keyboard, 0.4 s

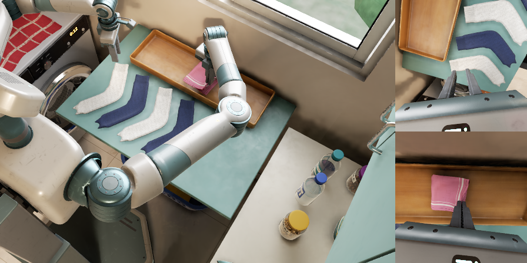R 113 1293 917, 0 100 -1, 78 -1 -62, 2. L -258 1214 970, 0 100 0, -10 0 -99, 29. Base. Camera 2205, 4 88 47, 100 -5 0

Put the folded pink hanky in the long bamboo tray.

R> a4 f26 s4 e2 x1
